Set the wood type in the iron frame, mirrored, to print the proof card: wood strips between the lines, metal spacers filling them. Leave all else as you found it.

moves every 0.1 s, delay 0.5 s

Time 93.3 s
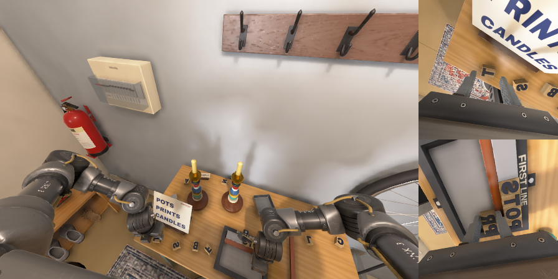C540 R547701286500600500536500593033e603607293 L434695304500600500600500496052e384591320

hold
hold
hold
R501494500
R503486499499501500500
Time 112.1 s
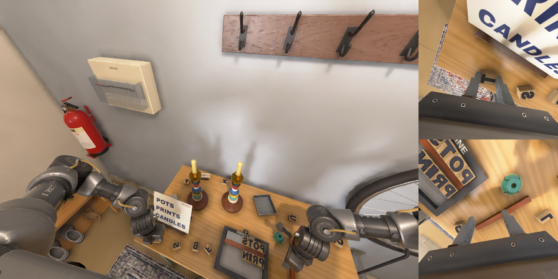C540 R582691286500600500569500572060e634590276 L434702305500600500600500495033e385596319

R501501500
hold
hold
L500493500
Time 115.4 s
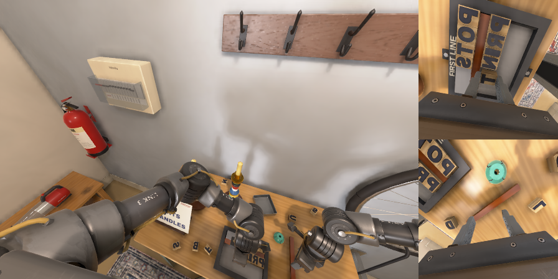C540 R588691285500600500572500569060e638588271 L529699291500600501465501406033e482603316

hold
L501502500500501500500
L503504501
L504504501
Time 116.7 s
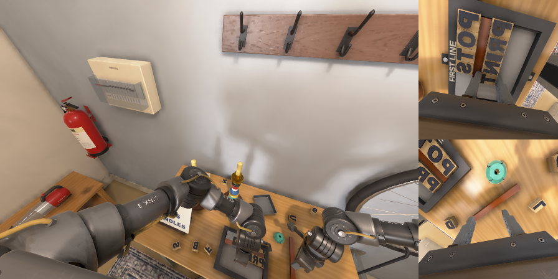C540 R588691285500600500572500569060e638588271 L531701291500600500464500407033e483604314

hold
hold
L500497500
L499489500
L490482501500503500500
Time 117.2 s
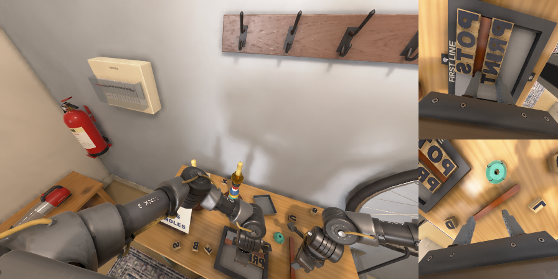C540 R588691285500600500572500569060e638588271 L531701291500600500464500407039e483604314

L475481503500508500500
L459486506500513500511
L445492507500518500500
L437497507500521500500
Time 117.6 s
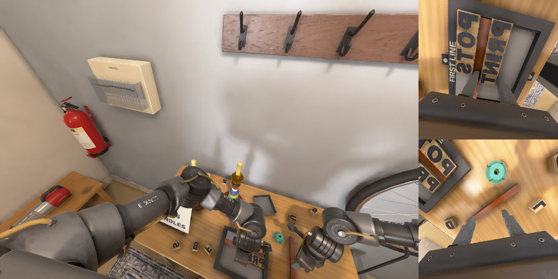C540 R588691285500600500572500569060e638588271 L531699291500600500463500407041e482603315

L435499506500523500500
L436499505499523500500
L436499506499523500500
L437499506499522500500
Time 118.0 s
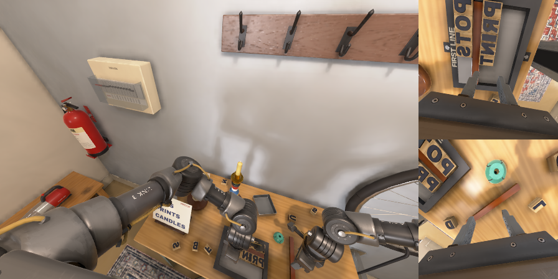C540 R588691285500600500572500569060e638588271 L517692293500600500449500414052e471599324

L437500507500522501500
L441500506500521501500
L448502505500518500500
L459505504500514500500e448500496
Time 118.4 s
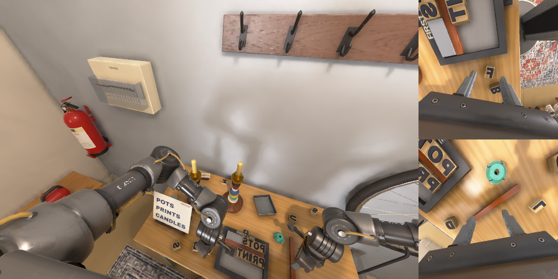C540 R588691285500600500572500569060e638588271 L491691295501600500425501434052e450596333

L470508504500510500500e457506491
L481510502500506500500
L490511501500503500500
L496509500
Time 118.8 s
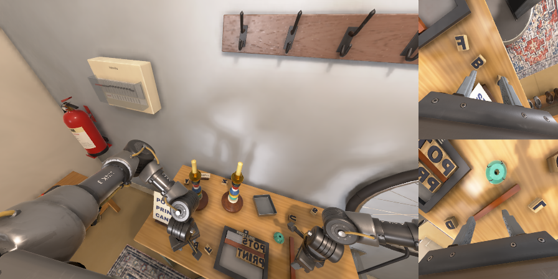C540 R588691285500600500572500569060e638588271 L468691297500600500409500458052e428593335

L499506500
hold
hold
hold
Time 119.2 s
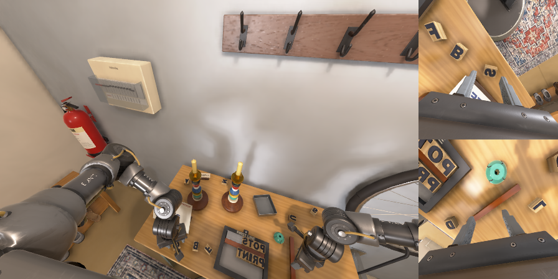C540 R588691285500600500572500569060e638588271 L459694298501600500406501467052e415596332

L500507500
L499512500
L499516499
L499516500
L500513500
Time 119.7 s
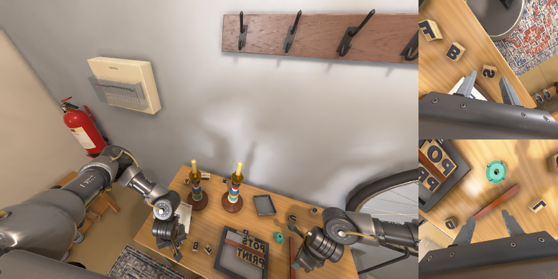C540 R588691285500600500572500569060e638588271 L459695298500600500405500467052e414597331

L500508500
L500504500
hold
hold
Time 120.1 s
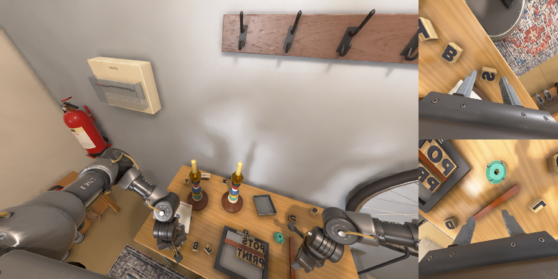C540 R588691285500600500572500569060e638588271 L459700298500600500405500467052e414600330

L500501500500500501460
L500501500500500501460
L500501500500500500460
L500502500500500500460
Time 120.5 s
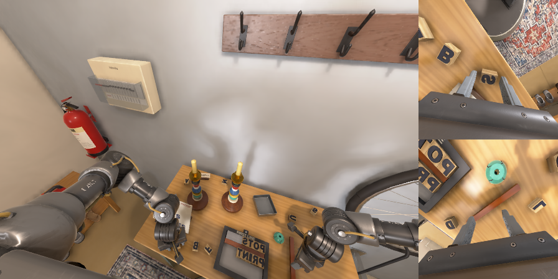C540 R588691285500600500572500569060e638588271 L459702298500600500405500467052e413601329

L500502500500500500466
hold
hold
hold
L500494500
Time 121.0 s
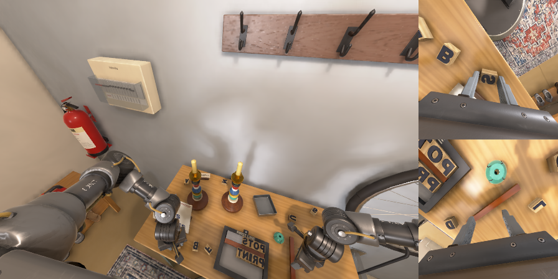C540 R588691285500600500572500569060e638588271 L458702298500600500405500467033e414601329

L503487500500499499500
L516482500500495499500
L530482499500490500500
L545485498500484501500
L555489498500478501500
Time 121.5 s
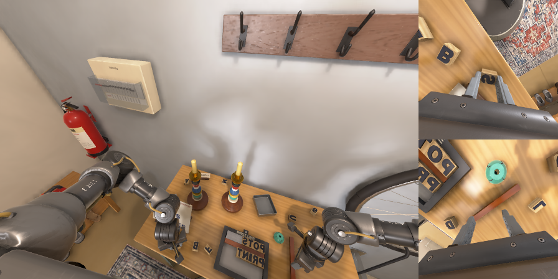C540 R588691285500600500572500569060e638588271 L459701298500600500405500467033e414601329

L558493496500474500500
L556496495500472500500
L554498494500472500500
L555500493500472500500
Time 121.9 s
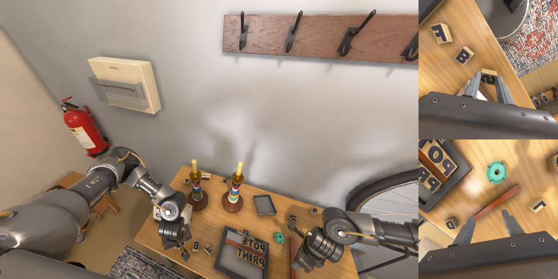C540 R588691285500600500572500569060e638588271 L469694298500600500410500456033e425598333

L556502493500474500500e555496489
L557504493500478500500e556491487
L552506495501484500500e548494485
L544509496501488499500e536500484
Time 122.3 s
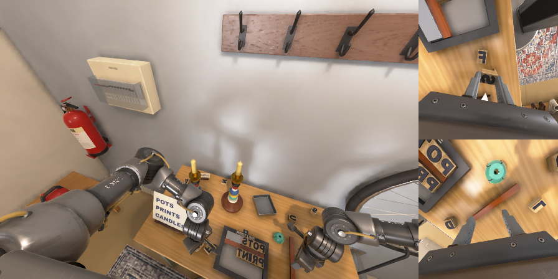C540 R588691285500600500572500569060e638588271 L492692296500600500433500426033e447600331

L530512497500492499500e523506486
L520514499500496499500e512511487
L510513499
L504511500
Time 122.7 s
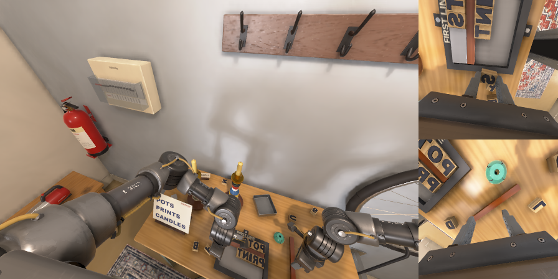C540 R588691285500600500572500569060e638588271 L513693294499600500458499409033e468600325

L501507500
L501504500500499500500
hold
hold
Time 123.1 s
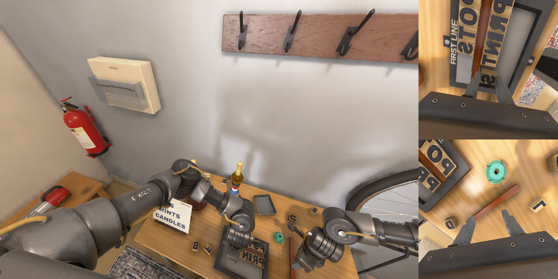C540 R588691285500600500572500569060e638588271 L523697293500600500465500406033e475604320

hold
L500502500
L502504501
L503505501
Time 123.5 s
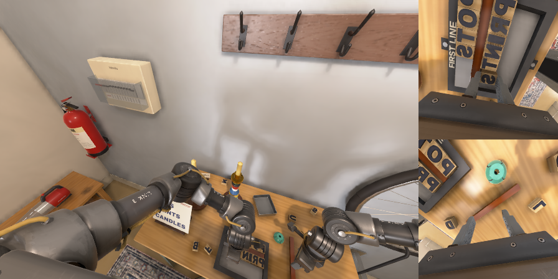C540 R588691285500600500572500569060e638588271 L523699293500600500466500406033e475605319

L504505501
L503504501
L502503501
L501503500
hold
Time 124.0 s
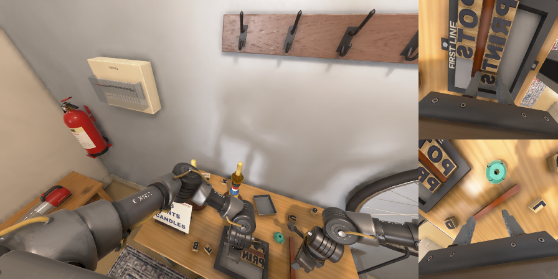C540 R588691285500600500572500569060e638588271 L524700293500600500466500406033e475605318

hold
L500501500
hold
hold
hold
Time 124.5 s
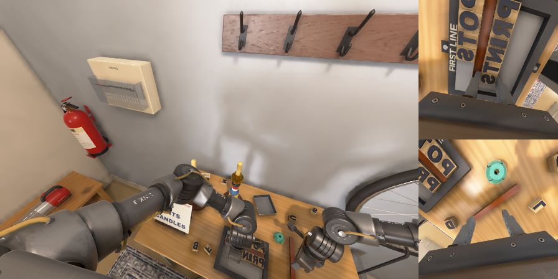C540 R588691285500600500572500569060e638588271 L525701294500600500465500406033e476605318

L500501500500500500510
L500501500500500500508
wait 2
L500500500
L500492500
L499481501500499500500
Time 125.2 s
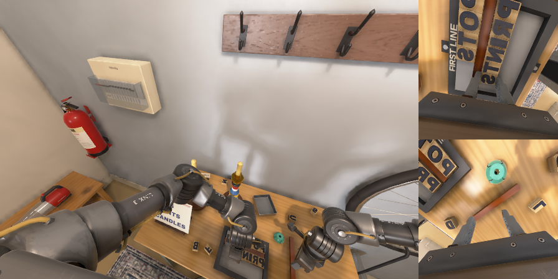C540 R588691285500600500572500569060e638588271 L525700294500600500466500406037e476605318

L495463505500495500500e497474518
L490448510500489500527e497454527
L482443516500483500500e494440532
L476445520499479500500e488433532
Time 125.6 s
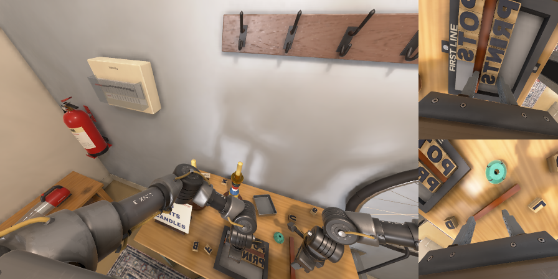C540 R588691285500600500572500569060e638588271 L525699293500600500466500406041e476605318

L470450523499476501500e479438529
L466453526499475501500e473439525
L463457529499475501500e464445522
L461459532499476501500
